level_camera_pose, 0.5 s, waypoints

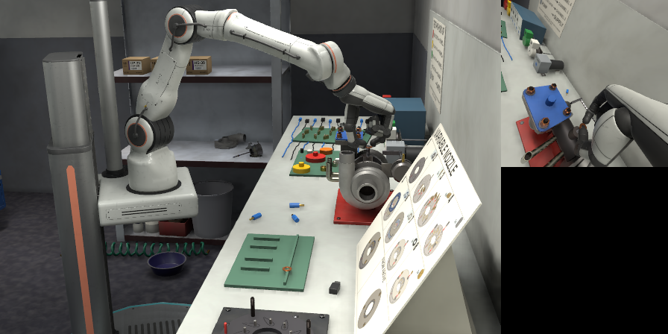R 309 456 1601, 6 100 2, 94 -6 33, 3, tips 25 49 155, 26 82 157, 9 63 92, -15 60 81, -31 59 74. Base. Camera 1450, -1 30 95, 100 3 0
R577614650506600502594494533003t500500500i500500500m500500500r500500500l500500500 B500500500

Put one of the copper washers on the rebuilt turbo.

R577618650506600502594494533000t500503499i500497498l501500500
